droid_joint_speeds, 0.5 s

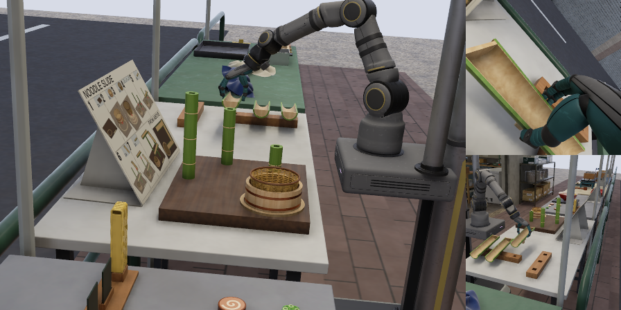R joints 44 23 13 98 28 31 -54, 515 -212 118, 0 0 -100, 100 0 0, 48, tips 15 8 104, 18 69 105, 4 69 105. Torso joints 502. Base. Camera 395 1755 582, 5 -95 -32, -100 -8 6

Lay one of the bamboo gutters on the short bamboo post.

[0.00, 0.00, 0.00, 0.00, 0.00, 0.00, 0.00, 0.58, 0.000, 0.000, 0.000, 0.000, 0.000, 0.000, 0.000, 0.000, 0.000, 0.000, 0.000, 0.219, -0.003]
